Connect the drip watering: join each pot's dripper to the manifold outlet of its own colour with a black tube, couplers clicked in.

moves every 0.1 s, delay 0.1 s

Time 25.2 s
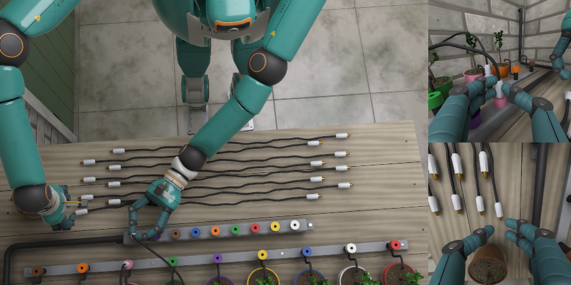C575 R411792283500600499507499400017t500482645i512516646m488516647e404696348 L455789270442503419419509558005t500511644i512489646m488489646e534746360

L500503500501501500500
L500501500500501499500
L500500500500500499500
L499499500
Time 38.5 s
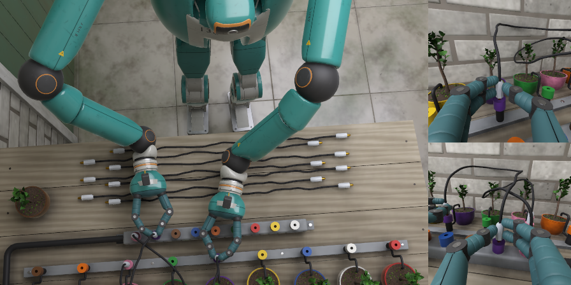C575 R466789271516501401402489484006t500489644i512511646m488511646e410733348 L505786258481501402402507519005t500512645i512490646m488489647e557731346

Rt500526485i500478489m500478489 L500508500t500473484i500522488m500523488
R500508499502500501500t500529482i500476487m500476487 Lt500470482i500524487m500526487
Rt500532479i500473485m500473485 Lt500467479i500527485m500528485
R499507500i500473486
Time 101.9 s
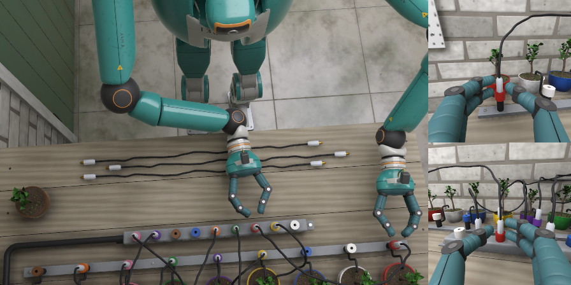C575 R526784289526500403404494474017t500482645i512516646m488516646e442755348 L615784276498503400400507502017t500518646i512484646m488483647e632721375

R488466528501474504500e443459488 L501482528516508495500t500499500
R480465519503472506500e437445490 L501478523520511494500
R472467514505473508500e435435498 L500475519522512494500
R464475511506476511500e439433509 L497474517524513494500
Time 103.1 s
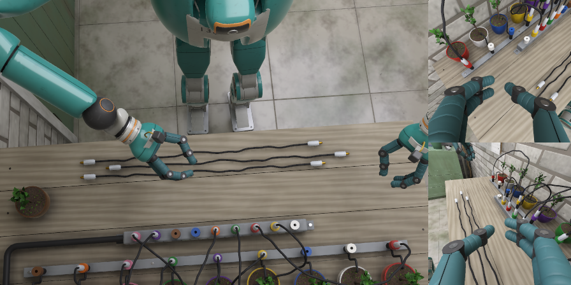C575 R482762307576557469470488405016t500483645i512516646m488516646e386693366 L601762303469586460427505568016t500517646i512484646m488484647e638680392

R448499507512485523500 L473498524514517489500
R447500507512487524500 L473500526511516489500
R446499506510489525500 L472501526509516490500
R445501507509490526500e505486500 L470505527507516491500
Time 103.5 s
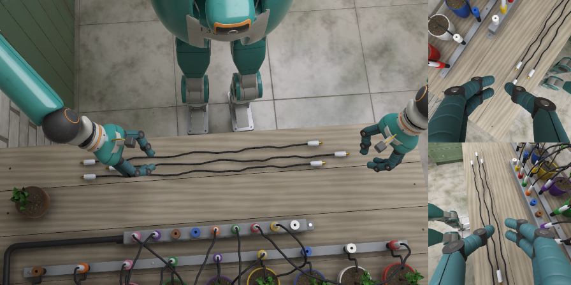C575 R458762310555584493492497400016t500483645i512516646m488516646e385685370 L589762315477596482448503585016t500517646i512484646m488484647e634676387

R443504508508491527500e505486500 L470508528506516491500
R442507508505493526500e502491502 L471514527505517491500
R442512508503494524500e499496504 L474522524505517491500
R444520508500495521500e496501506 L480531517504515491500
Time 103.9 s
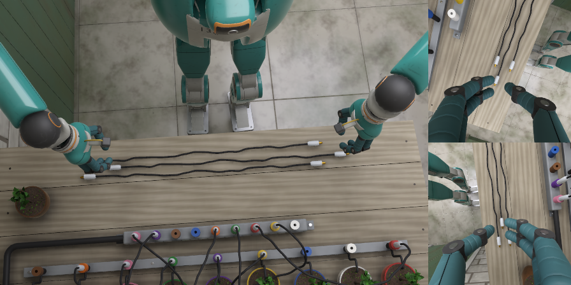C575 R431765314520598505502505400016t500483645i512516646m488516646e385681372 L577768327488599495471502596016t500517646i512484646m488484647e627673379

R450530507498495518500e495503506 L486539511503514491500
R466545506496496512500e497510499 L492543506502512493500
R480553503494496507500e499514494 L497541502501509495500
R491547502496497503500 L499533501500505497500e492519483
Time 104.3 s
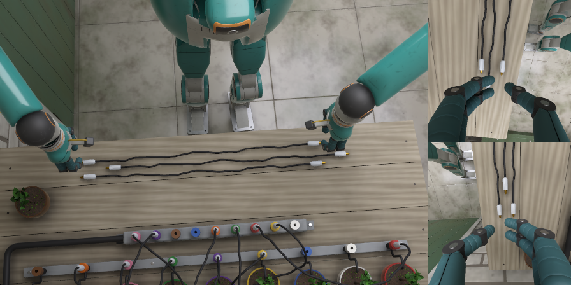C575 R414783317501600500508500400016t500483645i512516646m488516646e384685373 L573786331499600499489501599016t500517646i512484646m488484647e619678366

R498533501 L500523500500502499500e501520492
R500516500 L500511500e503513498
L500502500
R500501501
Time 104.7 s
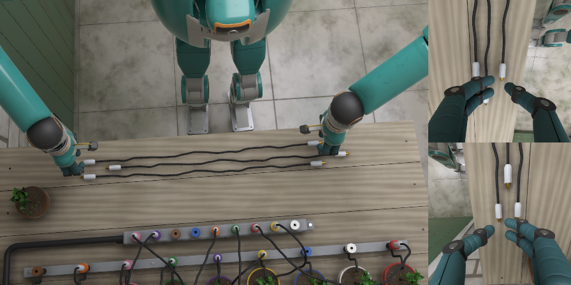C575 R414791317500600499509499400016t500483645i512516646m488516646e385688370 L573792331500600499491501600016t500517646i512484646m488484647e619684364

hold
hold
hold
R512507499 L490508499
R522515499 L482516499500499500500
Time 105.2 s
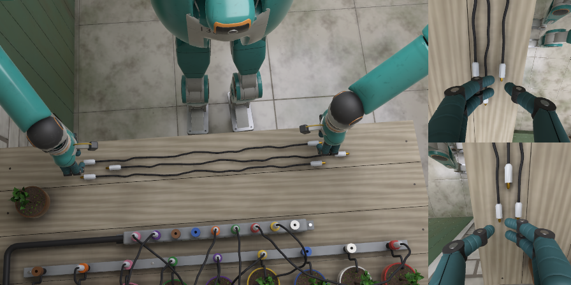C575 R414792317500600499508499400016t500483645i512516646m488516646e385689368 L573792331500600499491501600016t500517646i512484646m488484647e618685363

R516517499501500500500 L486517499
R505513500 L495513499
R501510501 L500510501
R500509501 L501509501
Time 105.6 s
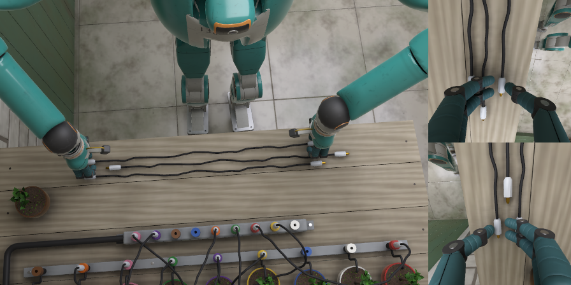C575 R420799317500600500508500400016t500483645i512516646m488516646e388692364 L568799331500600499490501600016t500517646i512484646m488484647e614689359

R499507500 L500508500
R500507500 L500507500
hold
Lt500501500
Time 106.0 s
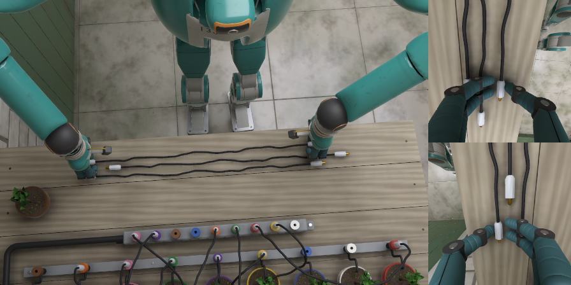C575 R420801317500600499508499400016t500483645i512516646m488516646e388693363 L568802331500600499490501600016t500516645i512484646m488484647e614691358

hold
hold
Rt500504501i500496501m500496501 Li500504500m500505500
hold
Rt500499500i500495500m500495500 Li500504500m500505500
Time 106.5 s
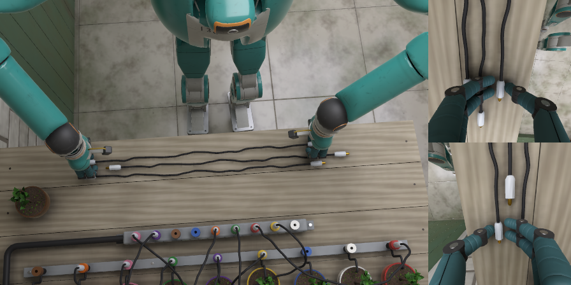C575 R420801317500600499508499400013t500485646i512514647m488514647e388693363 L568802331500600499490501600013t500517645i512486646m488486647e614691358

Ri500494500m500494500 Li500505500m500505500
Ri500494500m500499500 Lm500505500
Ri500494500 Li500505500m500506500
Ri500494500 Li500505500m500500499
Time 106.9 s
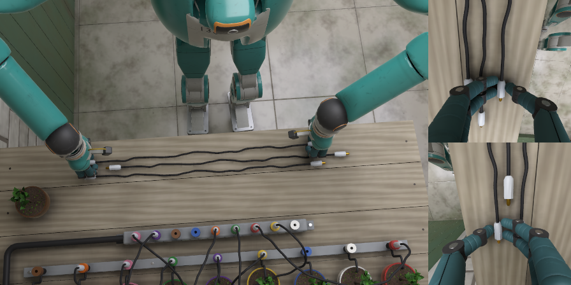C575 R420801316500600499509499400012t500482646i512509647m488512647e388693363 L568802331500600499490501600010t500518645i512490647m488490647e614691358

Rt500513495i500490496m500489496 Li500505500
Rt500526487i500481490m500479490 Lt500494498i500504498m500506498
Rt500535479i500474484m500473485 Lt500480491i500514493m500517493
Rt500533480 Lt500469482i500523486m500526487
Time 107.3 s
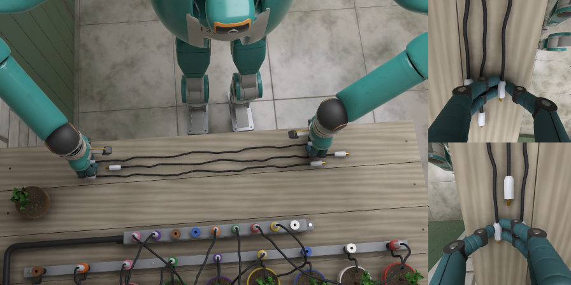C575 R420801316500600499508499400006t500485644i512507646m488509646e388693363 L568802331500600499490501600007t500516645i512493646m488491646e614691358

Rm500474486 Lt500467480i500526485m500527485
Li500525485
hold
hold
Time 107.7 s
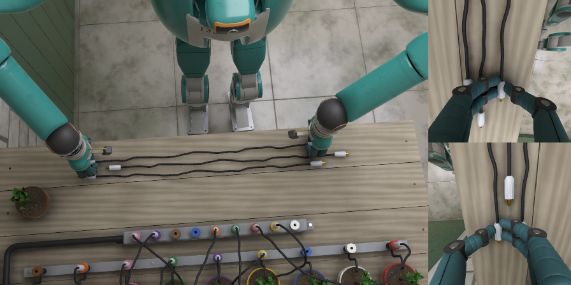C575 R420801317500600499509499400005t500486644i512507646m488509646e388693363 L568802331500600499490501600005t500514644i512493646m488492646e614691358

hold
R499488501 L500487500
R500471501500501500500 L500471500
R502452500501503500500t500527485i500478487m500478488e494477516 L498452500500498501500t500474486i500521488m500523488e508470516
R503442500503506500500t500522489i500482490m500481491e496475516 L497441501501496503500t500478489i500518491m500519491e510466522
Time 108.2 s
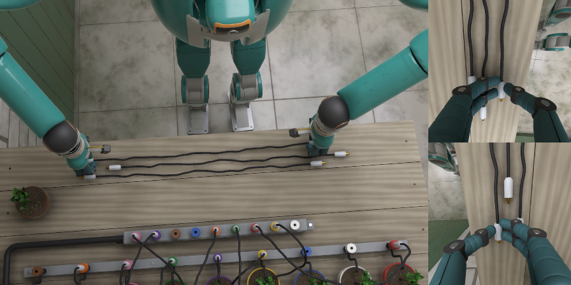C575 R420793317500600499507499400005t500486644i512507646m488509646e386687367 L568793331500600499490501599005t500514644i512493646m488492646e616683362

R503437498506508499500t500524487i500480489m500480490e497479515 L496436499502494505500t500476488i500519490m500521490e514470526
R500437495508510497500t500527485i500477487m500478488e499483511 L495437496503492508500t500473486i500522488m500523488e515477527
R496440488507513496500t500530482i500475485m500475486e502486506 L491440489503490512500t500470483i500524486m500526486e512485522
R492442481504514496500t500531481i500474485m500474486e504487503 L486441481503488515500t500469481i500525485m500527485e508489516
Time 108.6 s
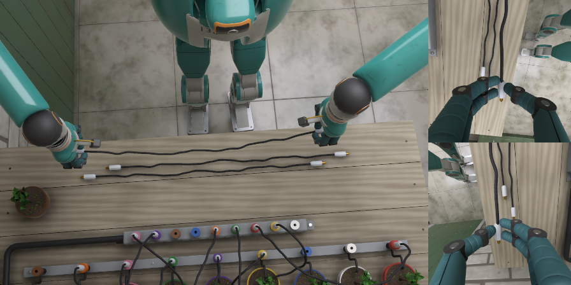C575 R421765315504600507493508401005t500486644i512507646m488509646e386679373 L565765329489599501479497598005t500514644i512493646m488492646e623672374

R487451473501515494500 L479451473503487517500e500496503
R482460465497516492500t500531481m500474485 L471460465502486519500e495502493
R478471460493516490500t500529483i500476486m500476487 L463472459502486521500t500471483i500524486m500525486e491509484
R476485459490516489500t500524487i500480489m500480490 L459486458501486522500t500476488i500519490m500521490e488515478
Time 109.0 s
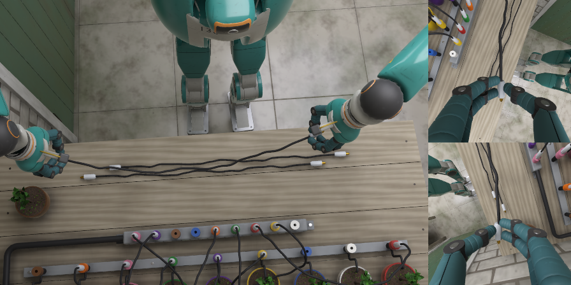C575 R415743302516599504471508405005t500486644i512507646m488509646e387676372 L554743316463593499462486592005t500514644i512493646m488492646e621672372

R477495459485515487500t500527485i500477487m500478488 L456495458499486522500t500474486i500522488m500523488e488519477
R479499461479512486500t500530482i500475485m500475486 L456499460497486521500t500471483i500524486m500526486e488520479
R483502467476510487500t500531481i500474484m500474485 L458503465496487518500t500469481i500525485m500527484e488519481
R489501472474509488500 L459501470494489515500e487516484
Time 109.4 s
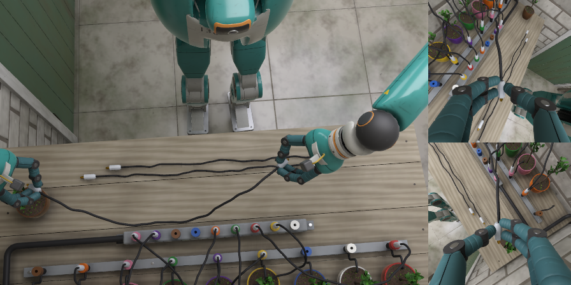C575 R405741284534591475453493412005t500486644i512507646m488509646e384681375 L534741298437577488451472583005t500514644i512493646m488492646e615681362

R495503477473508490500 L461502474492490514500e488515486
R497502480472507492500 L463502477491490513500
R499503484472508495500 L464504482491491511500
R499503487472510498500 L466502486491493510500
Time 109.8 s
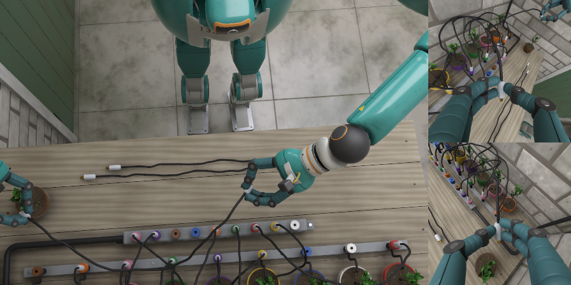C575 R403741273540567438440468427005t500486644i512507646m488509646e378686384 L517741286426561470444471578005t500514644i512493646m488492646e609686356

R499502492479508499500 L475501491493495508500
R499502496486506500500 L484501495495496506500t500471483i500524486m500525486
R501501497489506501500t500527485i500478487m500478488 L488501496495497504500t500476488i500520490m500521489
R501501497490506501500t500522489i500481490m500481491 L488501496496498503500t500478489i500518490m500519490
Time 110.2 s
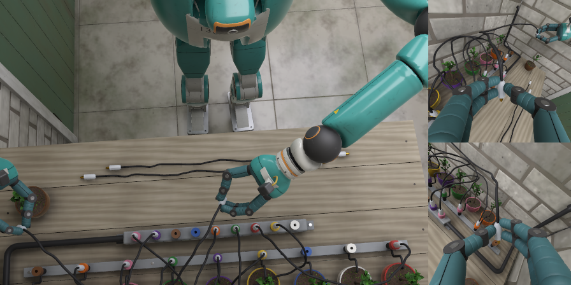C575 R402741269532546417433449446005t500486644i512507646m488509646e375689388 L507741282423549459441472576005t500514644i512493646m488492646e605689353

R501501496490505500500 L487501496496497504500
R501503496488510500500 L483502496494496505500
R501504495484517501500t500523488 L478503496492496506500
R502506495481520499500t500525487i500479489m500479490 L475506496491495506500
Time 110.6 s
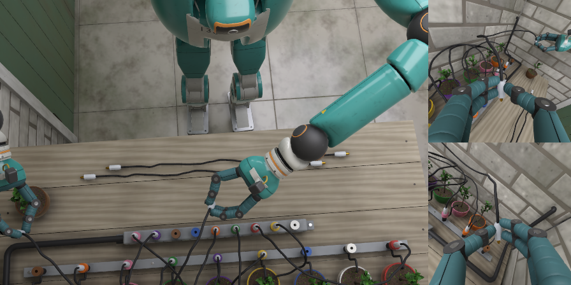C575 R402742267522533408428442461006t500486644i512508646m488509646e373695389 L501741280422542453440473575005t500514644i512493646m488492646e601689351

R503510494479521496500 L475510496491493506500
R502513494479521494500t500528484i500477487m500477487 L476513496490492506500e472507488
R501516494480522492500t500531481i500474485m500474485 L478517497490492505500e472515489
R500519492483523490500 L481522497490490504500e468517489
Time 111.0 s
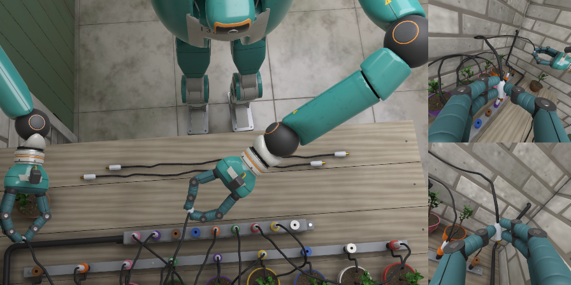C575 R402746265489501401419442508005t500486644i512508646m488509646e376716380 L489746278425526439434479572005t500514644i512493646m488492646e587693345

R499520491486524488500 L483522497490488503500
R499526490488523486500 L485529497491487501500t500475487i500520489m500522489
R499525489487521484500e537544471 L487527496490485500500t500478489i500518490m500520490
R497530488489516482500t500528484i500476486m500476487e535535477 L490532496490481498500
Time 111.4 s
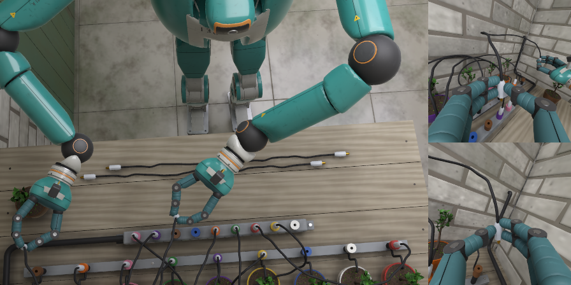C575 R401756261454487412419465547005t500486644i512507646m488509646e389737367 L483757276437513423422487561005t500514644i512493646m488492646e571703342

R496535487492509481500t500525486i500479488m500479489 L491538495489476496500t500477488i500519490
R492538485497500481500t500523488i500480489m500480490 L492543494490474495500t500475487i500520489m500522489
R489538483501493482500t500526486i500478488m500478489 L494544494492473494500t500472484i500523487m500524486
R489531485502492487500t500524488i500480490m500480490 L497535495495480495500t500469481i500526485m500527484
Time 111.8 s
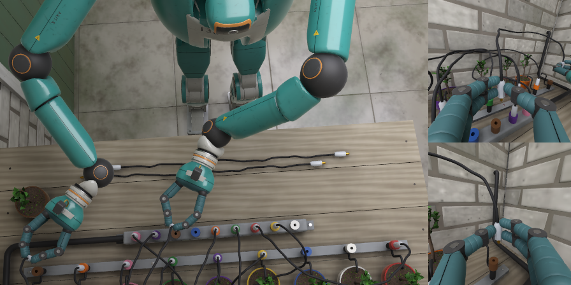C575 R398772254444494417418493556005t500486644i512508646m488509646e398746364 L480774273469504405405500531005t500514644i512493646m488492646e549725346

R492522488t500527485i500477487m500477488 L499524496498491498500
R496512492501498499500t500530482i500475485m500475486 L501513496t500472484i500523487m500525487
Rt500525487i500479489m500479489 Lt500477488i500519490m500521489
Rt500522489i500481490m500481491 L500501499t500478489i500518490m500519490
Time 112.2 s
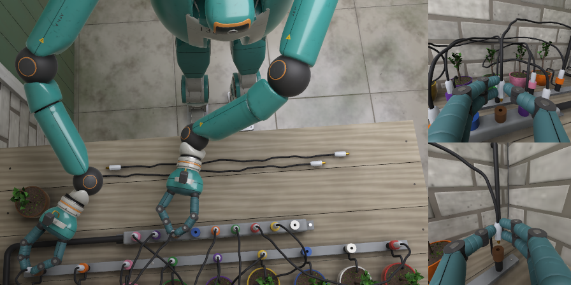C575 R395780250449500414414499551005t500486644i512508646m488509646e400748363 L480783272482501402402504518005t500514644i512493646m488492646e543733350

R500500500
hold
hold
R500500500 L500501500
R501504500501500500500 L500506502499500497500
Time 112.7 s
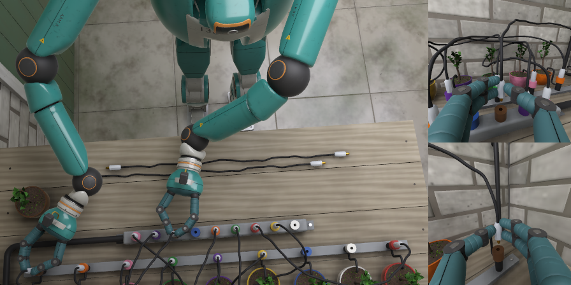C575 R395780250449500414414499551006t500486644i512508646m488509646e400748363 L479783271482501402402504518005t500514644i512493646m488492646e543734350

R502509499e504500496 L500511503499501495500
R501510499501500500500e505502496 L499511502499501496500
R500508499e505504498 L499510501
R500511500 L500512500
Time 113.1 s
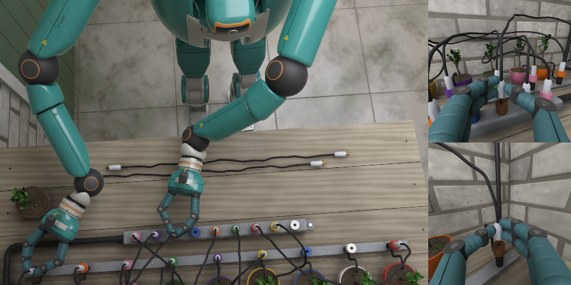C575 R396783249449501414414498551006t500486644i512508646m488509646e401749362 L479787272481501402402509519005t500514644i512493646m488491646e541737352

R500514500 L500514500t500476488i500520490m500521489
R500510500 L500509500
R500507500501500500500t500524487i500480489m500480489 Lt500474486i500522488m500524488
Rt500527485i500477487m500477488 Lt500471483i500525486m500526486
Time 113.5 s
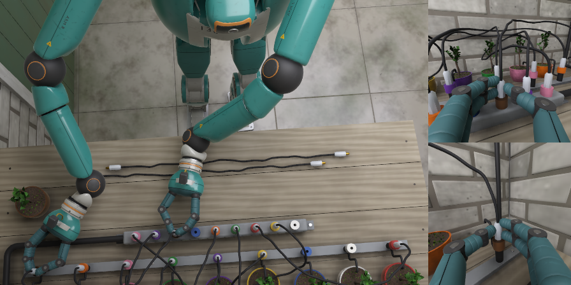C575 R396786250449500414414498551006t500486644i512508646m488509646e404751362 L480790272481499402402509519005t500514644i512492646m488492646e540740354

Rt500530482i500475485m500475486 Lt500469482i500526485m500527485
Rt500531481i500474484m500474485
R500507499 L499508499
R500511499503500498500t500531481 L499511499504500499500
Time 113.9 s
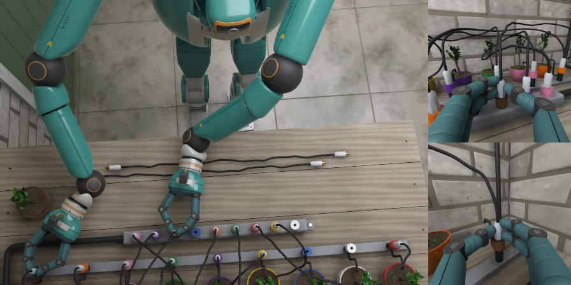C575 R396786250449500414414498551005t500486644i512508646m488509646e404751361 L480790272481499402402509519005t500514644i512492646m488492646e540740354

R500515499504500498500 L499514499505500499500
R500518499504500498500 L499516499505500499500
R500520499504500498500 L499518499
hold
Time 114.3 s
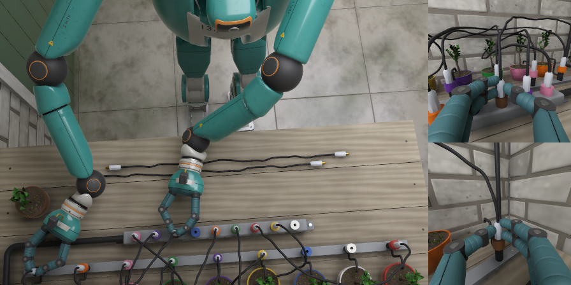C575 R396787249448502415414498552005t500486644i512508646m488509646e405751361 L480790273481501402402509519005t500514644i512492646m488492646e540740354

L499517499
R500514500503499499500 L499513499
R500508500502499499500 L499508499502500499500
R500504499501500500500 L499504499
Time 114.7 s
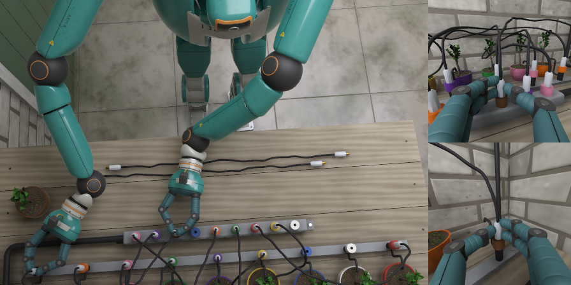C575 R396786250449502414414498551005t500486644i512508646m488509646e404751361 L480790273481501402402509519005t500514644i512492646m488492646e540740354

R500501499500500500500 L499501499501501500500
R500500499 L499501499
L499501499500500499500
R500500500
